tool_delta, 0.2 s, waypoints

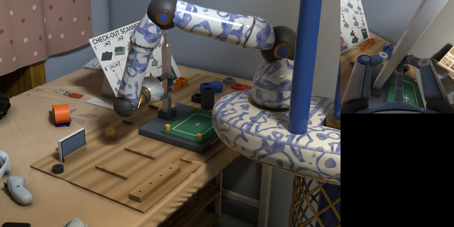R -14 650 1690, 51 -1 86, 86 0 -51, 17, tips 0 -23 146, 6 12 141, -6 12 141. Base. Camera 829, 0 42 91, 100 1 0

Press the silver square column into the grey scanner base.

R487500500500500500485t500530484i483482484m517482483 B500500500
